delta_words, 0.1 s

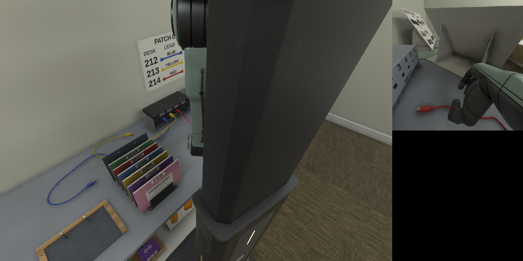R 133 707 975, -12 86 49, 95 -3 30, 18, tips 22 30 128, 23 82 130, 8 53 89, -13 48 79. Base. Camera 1552, 0 67 74, 100 0 0

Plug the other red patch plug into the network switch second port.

R left 8 up 3 away 20 tipaway 1 ccw 1 open 1t500500500i500500500m500500500r500500500 B500500500
